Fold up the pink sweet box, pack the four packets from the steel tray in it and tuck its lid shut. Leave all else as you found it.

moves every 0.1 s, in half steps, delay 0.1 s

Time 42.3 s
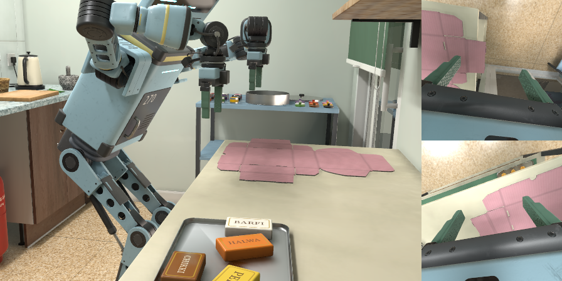C512 R505547571501600499528500596110e430483562 L545538670500600500528500596110e542502746

hold
R500494500 L500492500
R500478500e498478504 L500476500e499500494
R500460500500500498500e497458506 L498460500500500498500e499494492
R500452500e497450506 L498454500e497482492
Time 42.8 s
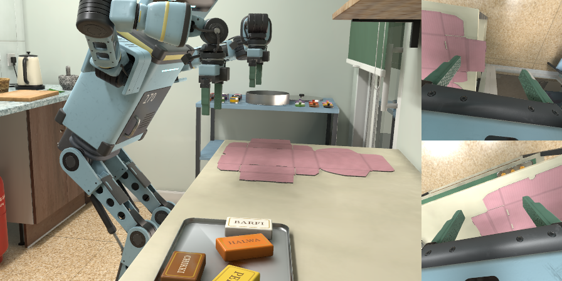C512 R505543571501600499528500596110e430481563 L545534670501600500528500596110e542502745

R498456500e501452506 L500458500e495476492
R500466500e502456504 L502468500e496476496
R502486500500500502500e506470501 L502486500500500502500e498488498
Le500502498
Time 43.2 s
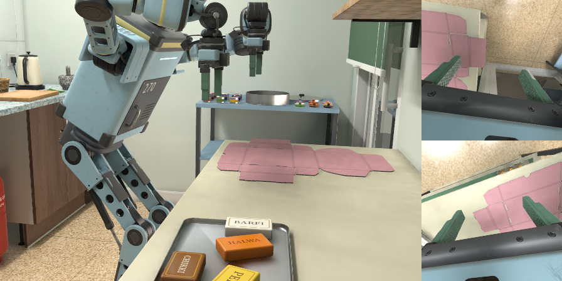C512 R505535571501600499528500596110e429471564 L545525670501600500528500596110e541497744

hold
hold
hold
hold
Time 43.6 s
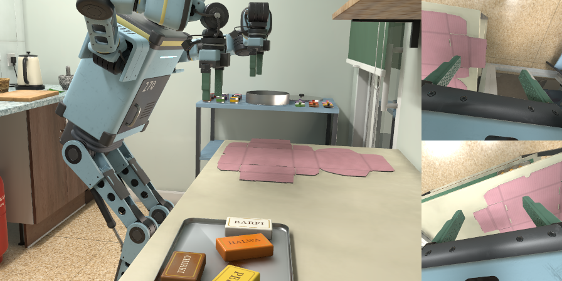C512 R505535571500600499528501596110e430470564 L545526670500600500528500596110e541498743

R500500500 L500500500 B500499500
B499496501
B497492501
B495488502
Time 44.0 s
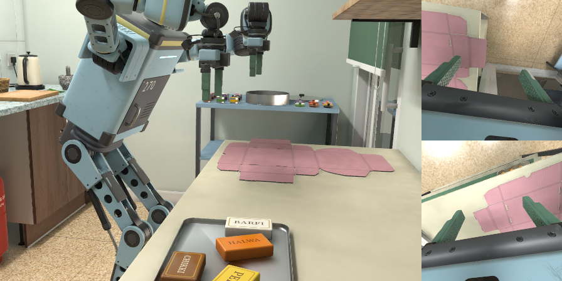C512 R505535570500600499528501596110e430470563 L545526670500600499528500596110e540498743

B494484502
B493480503
B491477504
B490474504
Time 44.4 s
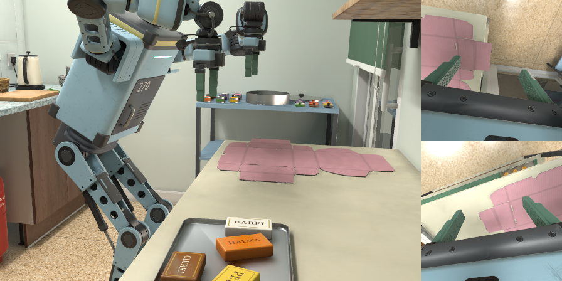C512 R501535564500600499528501596110e426470557 L540526664500600499527500596110e536498738

B490472504
B489469505
B488467505
B487465505
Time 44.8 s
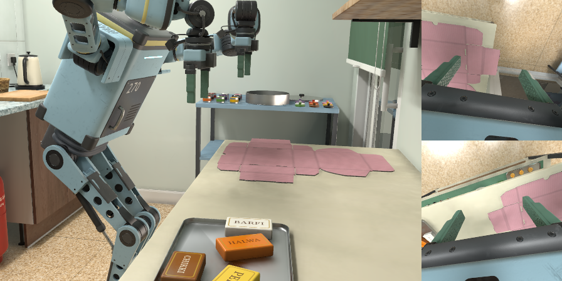C512 R495535554500600499526501597110e420470547 L533526655500600499526500597110e527498729

B486464505
B486463506
B486462506
B487462506
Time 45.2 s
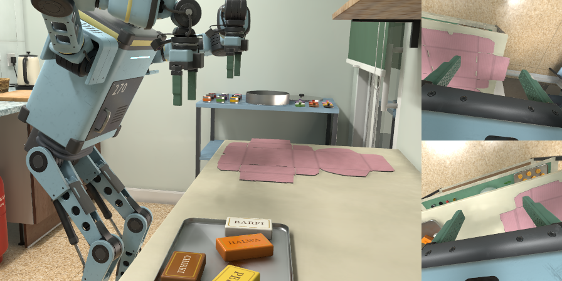C512 R487535541501600499525501597110e413470533 L523526643501600500524500597110e517498717

B487463506
B487463506
B487464505
B487466505
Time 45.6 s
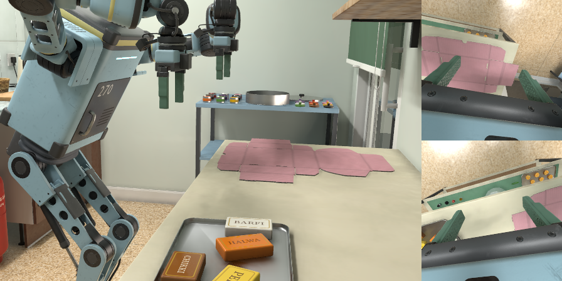C512 R480535528501600499523501597110e405470519 L514526630501600500523500597110e506498704

B488469505
B489471505
B490473504
B491476503
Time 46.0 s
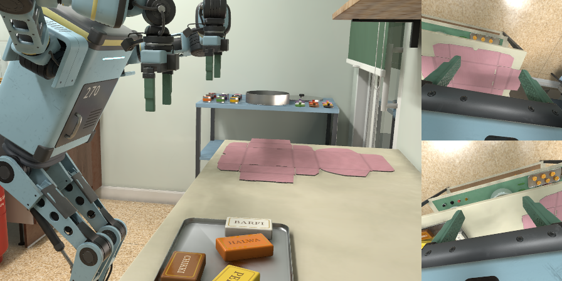C512 R473535517501600499521501598110e399470506 L506526620501600500521500598110e497498693

B493480503
B494483503
B495487502
B496491501
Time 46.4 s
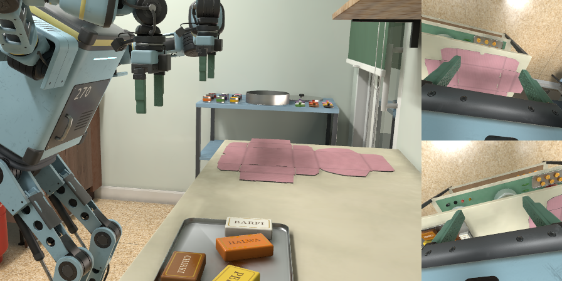C512 R469535510501600499520500598110e395470498 L501526613501600500520500598110e491498686

B498494501
hold
hold
hold
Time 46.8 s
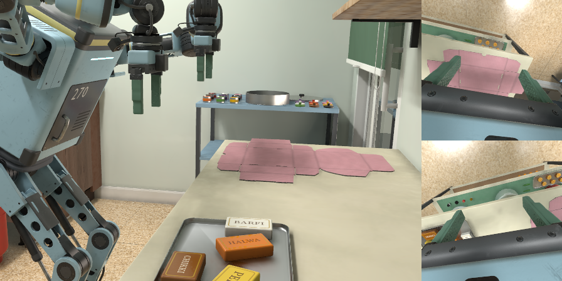C512 R469535509501600499520500598110e394470496 L500526611501600500520500598110e489498684

hold
hold
hold
hold
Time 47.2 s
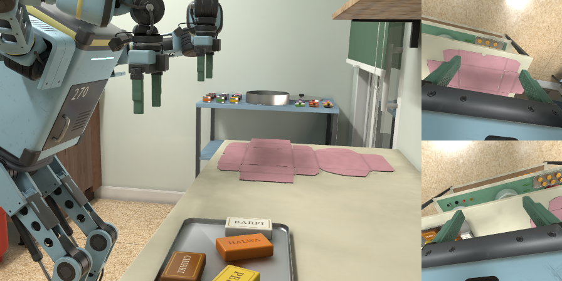C512 R469535509501600499520501598110e394470496 L500526612501600500520500598110e489498684

hold
hold
R497500494502502500500
R497498488502506498500
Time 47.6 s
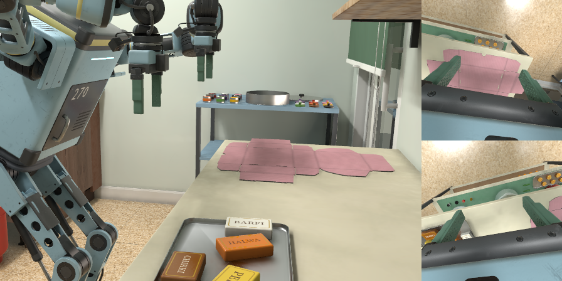C512 R469535509501600499520500598110e394470496 L500526612501600500520500598110e489498684

R494496481504508496500
R491496475505510493500e473510491
R489500469507512493500e469512491
R487500467509516493500e465518488
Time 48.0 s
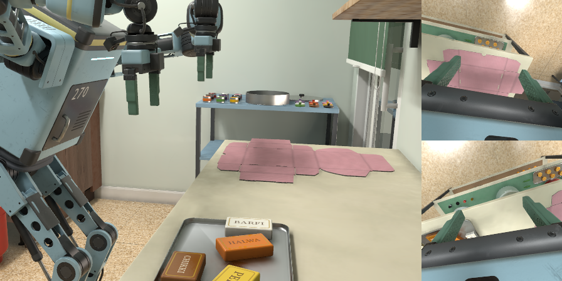C512 R467534504505600503527496596110e390472494 L500526612501600500520500598110e489498684

R484502463511518491500e458528484
R484504459513518489500e458532484
R484510461517518488500e458540484
R486514465519518488500e460546484
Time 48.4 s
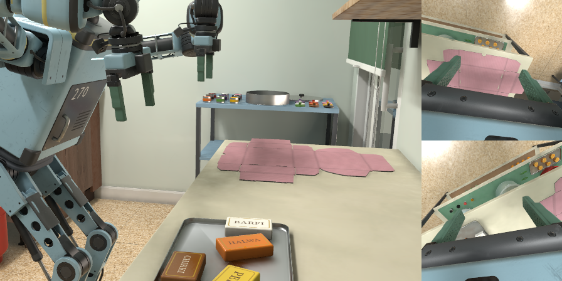C512 R464535496513598512538484591110e381477491 L500526612501600500520500598110e489498684

R489520467519518488500e464556484
R491526475521518488500e468560485
R498532482525516487500e474566487
R505536491527514487500
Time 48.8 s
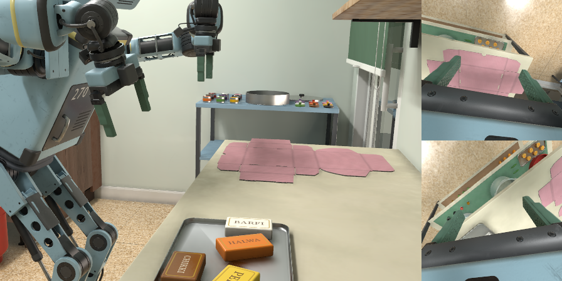C512 R462541490524594525548466581110e373489487 L500526612501600500520500598110e489498684

R514540501527512489500e491572491
R523540512527508489500e501576492
R533540523527506489500
R544536534527502489500e526572497
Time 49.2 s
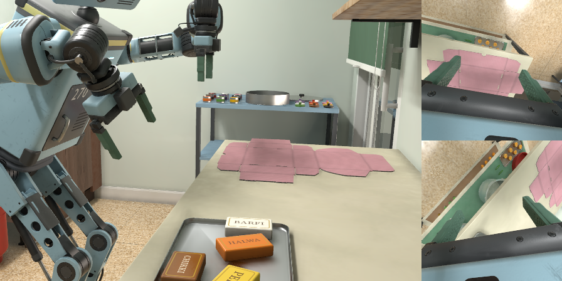C512 R466549492535584542549446568110e371506485 L500526611501600500520500598110e489498684

R551536543525498491500e538572500
R558526554523496490500e547566503
R563522564521494492500e551558507
R563516570519490492500e559550510
